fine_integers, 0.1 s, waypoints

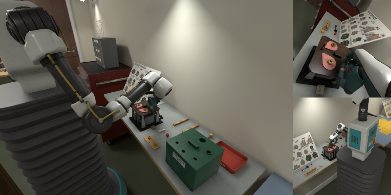R 438 -228 908, 4 9 -100, 42 90 10, 0, tips 19 35 105, 20 56 108, 6 45 62, -10 43 56, -22 42 51. Base. Camera -36 -743 1333, 58 69 -44, 76 -65 -3
43794,-22818,90789,6785,30461,1534,17,1925,3539,10506,2006,5575,10762,633,4538,6225,-1035,4302,5628,-2207,4179,5105,0,0,0

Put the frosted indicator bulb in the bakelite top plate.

43735,-22853,90908,6784,30480,1411,516,1993,3102,10631,1974,5925,10801,634,4443,6301,-1047,4330,5612,-2137,4084,5092,-5,3,0
